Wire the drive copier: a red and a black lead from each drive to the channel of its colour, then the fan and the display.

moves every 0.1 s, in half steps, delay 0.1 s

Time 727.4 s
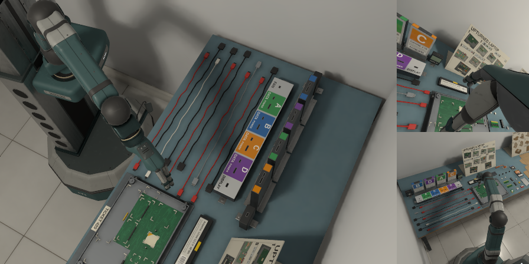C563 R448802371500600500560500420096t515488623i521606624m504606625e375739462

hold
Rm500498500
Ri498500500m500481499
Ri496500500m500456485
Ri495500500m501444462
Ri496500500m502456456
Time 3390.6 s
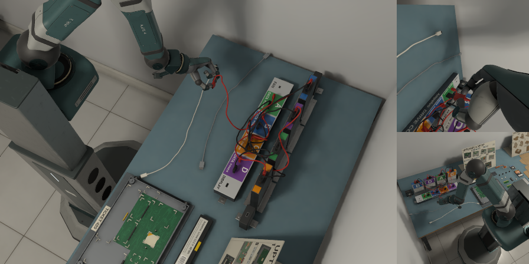C563 R492815451557567452555511583003t518533606i518558608m507545563e434687449

R499500506
hold
hold
hold
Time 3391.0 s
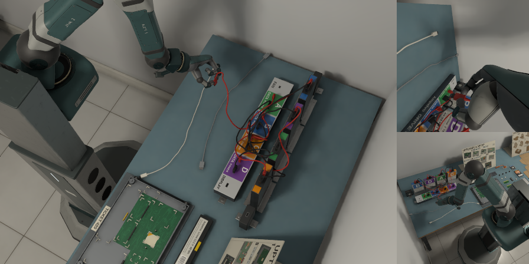C563 R492815452558567453555510583003t518533606i518558608m507545563e434687449

B497500500
B487500500
B473500500
B460500498
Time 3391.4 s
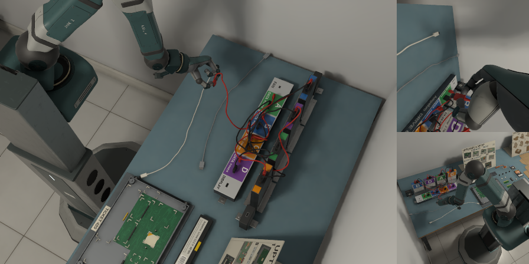C563 R489816449558566453555510583003t518533606i518558608m507545563e431688445

B449500497
B442500497
B438501498
B438501499
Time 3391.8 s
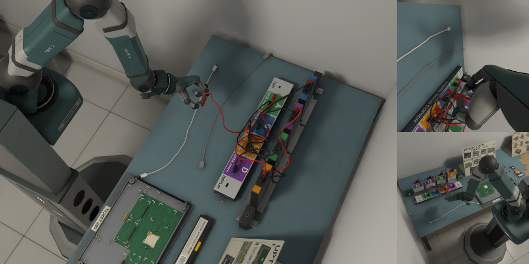C563 R479816426558566453555510583003t518533606i518558608m507545563e421688424

B441500501
B448500502
B458500500
B471500499
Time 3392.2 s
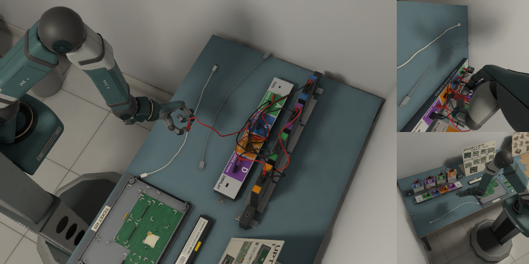C563 R468815406558567453555510583003t518533606i518558608m507545563e410688404

B484500500
hold
hold
hold
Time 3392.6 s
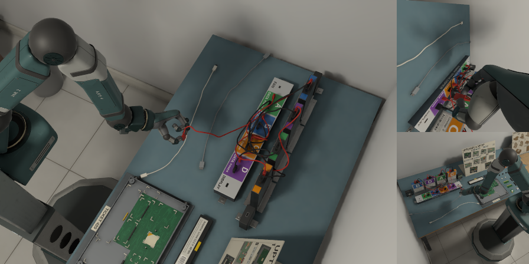C563 R467816403558567453555510583003t518533606i518558608m507545563e409688400

hold
R500500500500500500500 B500500500
R508500514500498500500
R514500529500496500500
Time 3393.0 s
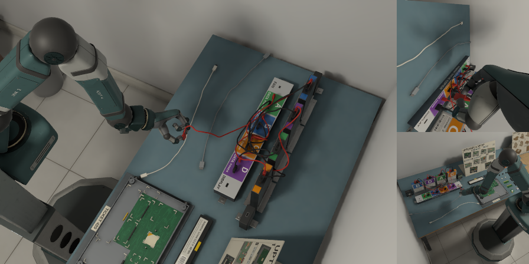C563 R467816404558567454555510583003t518533606i518558608m507545563e409688401

R522500543503492500500
R527500557503490500500
R537500573502486499500
R542500586500484500500
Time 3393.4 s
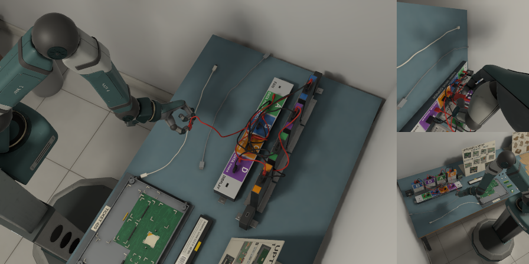C563 R473816415562567459549509587003t518533606i518558608m507545563e409689406

R544498592500484500500
R545498594500484500500
R545500594500484500500
R544500597499484498500
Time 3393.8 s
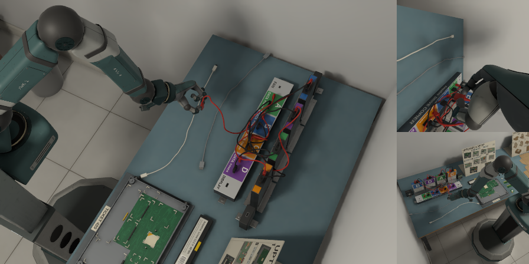C563 R484816434566567466538510592003t518533606i518558608m507545563e410693414

R542500596499484498500
R540498590499486498500
R523498558499490498500
R507500522
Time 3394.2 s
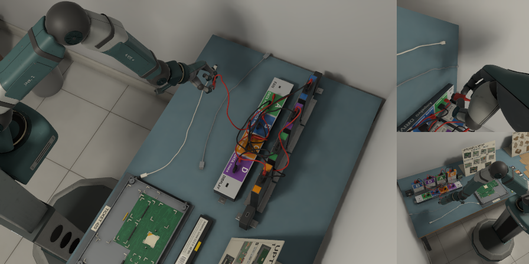C563 R492816451570566471529511595003t518533606i518558608m507545563e411698420

hold
R498498501
hold
hold
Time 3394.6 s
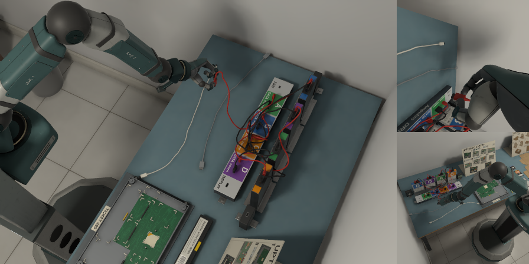C563 R492815452570566471529511595003t518533606i518558608m507545563e411698421

hold
B497500500
B487500500
B473500500
B460500499
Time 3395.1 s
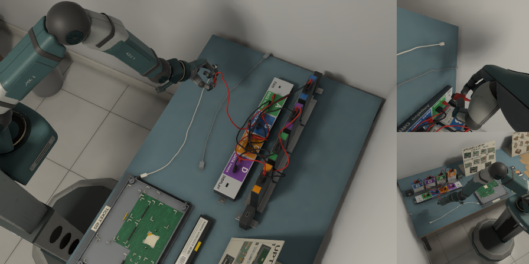C563 R490816450570566471529511595003t518533606i518558608m507545563e408698416

B450500499
B442500499
R498500501 B438500499
B437500499
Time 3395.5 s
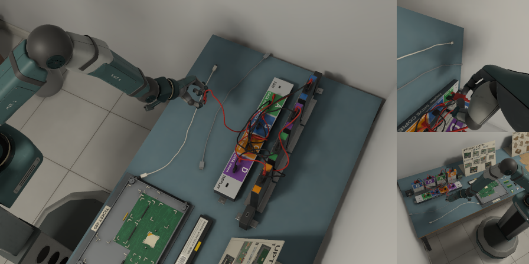C563 R480816429570566471529511595003t518533606i518558608m507545563e397698395

B440500500
B446500500
B457500500
B468500500
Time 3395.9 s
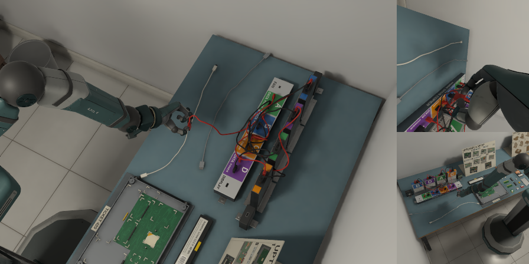C563 R469815407570566472529510595003t518533606i518558608m507545563e387698374

B482500500
hold
hold
hold
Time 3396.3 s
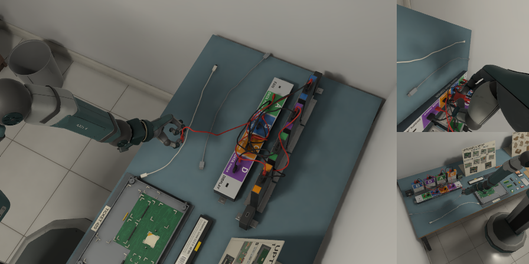C563 R466815401570566471529510595003t518533606i518558608m507545563e385698370

hold
hold
hold
hold
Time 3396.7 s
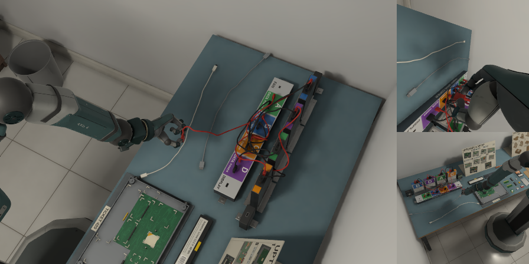C563 R466815401570566471529511595003t518533606i518558608m507545563e385698370

R532514476499506498500
R563526451499510498500
R576536438499514498500
R574536435498514497500
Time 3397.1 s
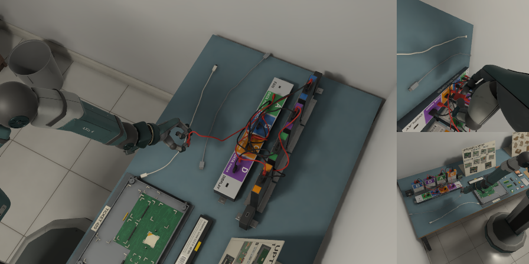C563 R474819395569565467534511593003t518533606i518558608m507545563e390704367

R571536432498512497500
R568540434498512497500
R566548441499512498500
R560556453499510498500
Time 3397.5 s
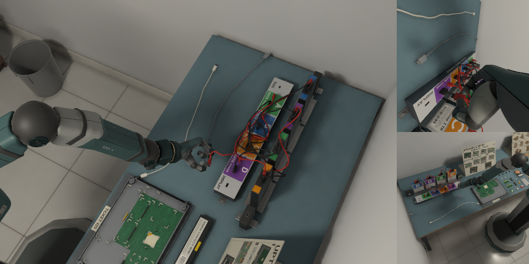C563 R489828381566563460543512590003t518533606i518558608m507545563e398717361

R543556468499506498500
R527554480500504500500
R514546492
R505536496
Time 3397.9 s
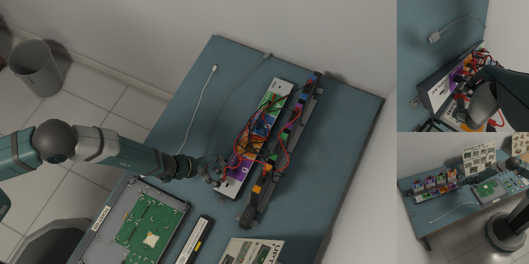C563 R498839374564563457547512588003t518533606i518558608m507545563e402730359

R500520500
hold
hold
hold
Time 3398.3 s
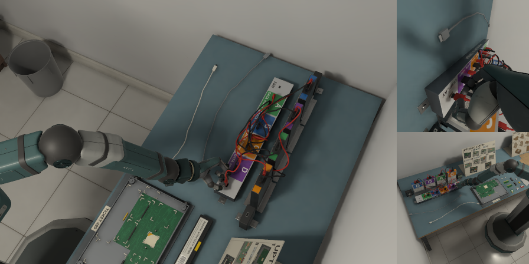C563 R498843374564563457547512588003t518533606i518558608m507545563e402732359

hold
R508494511
R520490523501498502500
R530494540502496503500
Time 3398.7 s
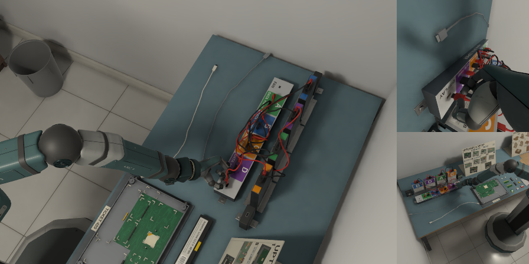C563 R500842376564564458546512588003t518533606i518558608m507545563e402733360

R539500556502496506500
R541502569503496508500
R541500582503494508500t500514492i502489493
R544500592504494505500t499519489i502493495m500501500
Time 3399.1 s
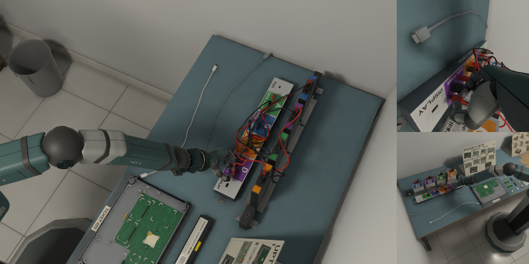C563 R506842384561568460544513589007t521523613i521546604m507544563e402741363

R506510508498500501500t498527485i500496499 B500500500
Rt503516491i500497501
R489498451i501494499
Rt502510495i501492496
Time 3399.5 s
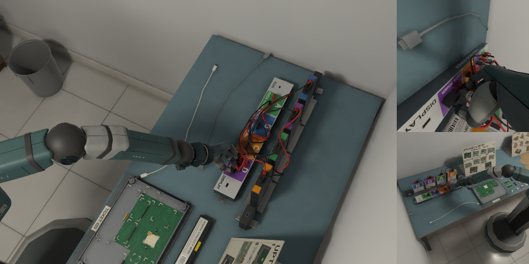C563 R507842385561568460544513589000t517540605i520549606m507545563e402741363

Rt502510495
R498500501500500500500t502509496
R498498497t502506497i501495497
R498500501t502505498i501496498
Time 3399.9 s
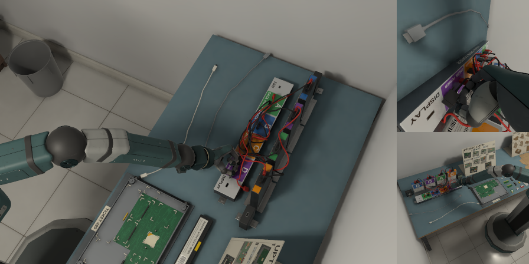C563 R507843384561568459544514589000t517541606i520549607m507545563e402741362

R499502506
hold
hold
R499486498t501504498
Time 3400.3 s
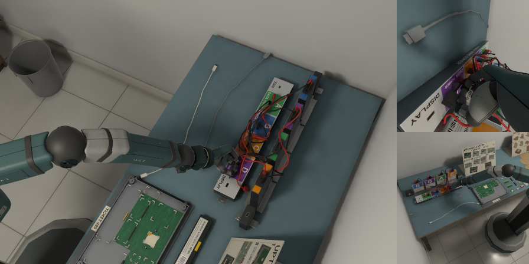C563 R507843385561568459544514589000t517541606i521549607m507545563e402741362

R494474499t501498500i499503499m500499504
R484466502t500491501i498511500m500498508
R468466504500498500500t500488501i497515501m499498511
R447466510501498502500i498512501
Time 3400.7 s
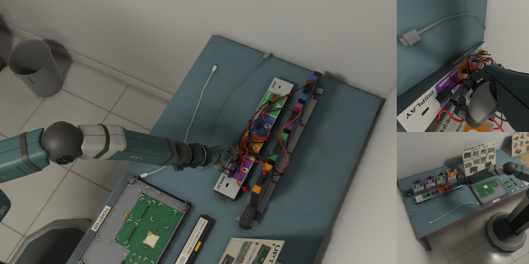C563 R503837385561568460543513589001t517534607i519558607m507543570e401732363

R430468513503498500500t500495500i498507501
R418468514503496500500
R411470515504496502500
R408472517504496502500
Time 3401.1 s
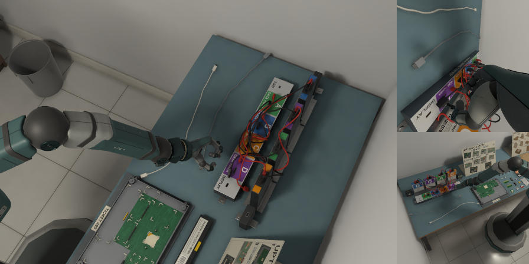C563 R486830389562569463541511590009t517530607i517565608m506543574e396716365

R414476515502496503500
R447486510
R482496503
hold
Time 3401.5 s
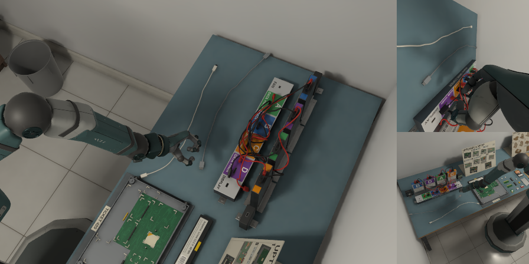C563 R475827391562570465539511591009t517530607i517565608m506543574e392708367

hold
R481492469508512507500
R464486437514524515500
R458482421516530518500
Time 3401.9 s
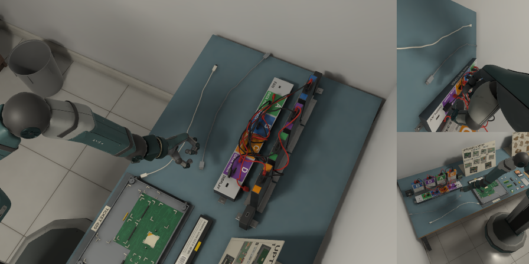C563 R471826385555575464546508588009t517530607i517565608m506543574e391704364

R456484423515530516500
R458486424516532515500
R456484423516532515500
R456484423514532515500
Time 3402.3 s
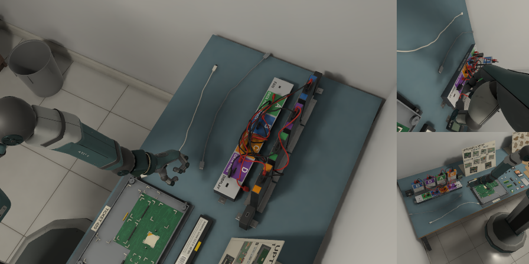C563 R461823369538585463565504576009t517529607i517565608m506543574e388695356

R456484423514532515500
R458486424514532515500
R458486424512532513500
R458486424514534512500
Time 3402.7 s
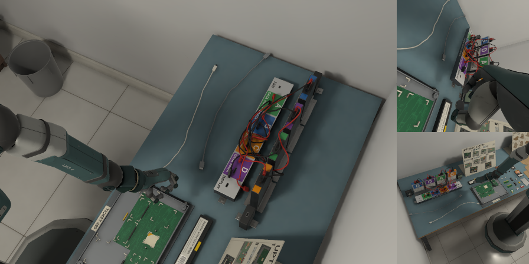C563 R450820354520592465580505559009t517529607i517565608m506543574e384688348

R459486426513534510500
R458486429511534512500
R460486430511534512500
R460486430513534510500
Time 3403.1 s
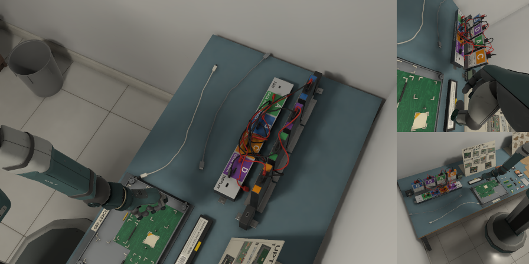C563 R441817339505596472592507538009t517529607i517565608m506543574e379683340

R460486430512534509500
R461486432512534509500
R462488433512534509500
R463488435512534509500
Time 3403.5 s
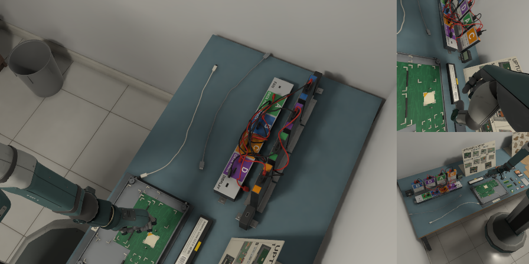C563 R432814326492598481598510514009t517529607i517565608m506543574e373678333

R462488436510536507500
R463488438512536506500
R464488439512536506500
R464488439509534506500
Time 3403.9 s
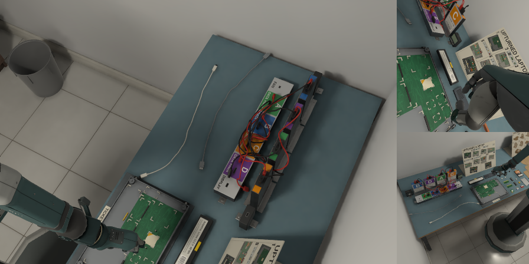C563 R424812314484599493598515489009t517529607i517565608m506543574e368675327

R464490442509534506500
R463490445511536504500
R466490448511534504500
R476492465505520504500
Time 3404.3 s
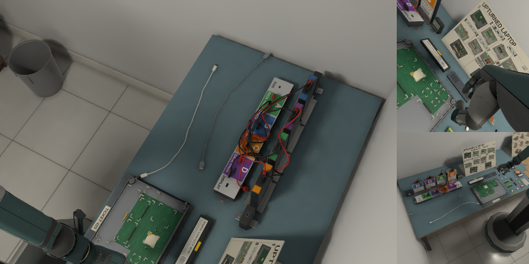C563 R416810304481598505592520465009t517529607i517565608m506543574e363673322

hold
hold
R500502497500500500500
hold
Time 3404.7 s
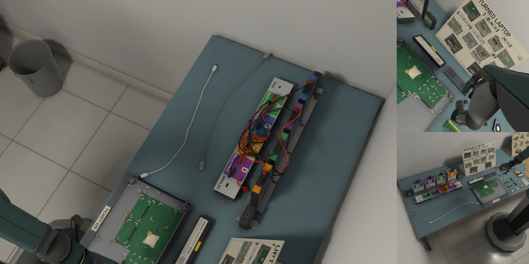C563 R415809302480598507591521463009t517529607i517565608m506543574e362673321

Rt500497504i499504506
Rt501486514i498516515
Rt502475518i497531516
Rt499468513i499535509
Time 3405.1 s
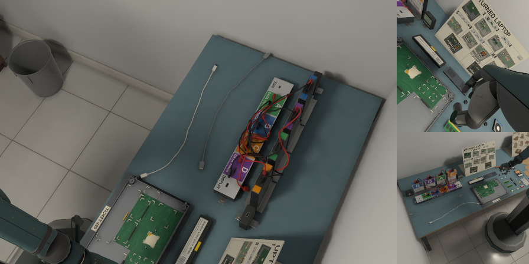C563 R415809302480598507590521463029t518517620i515581623m506543574e362673321

Rt499471504
Rt497483499i501511498
Rt498491498
hold
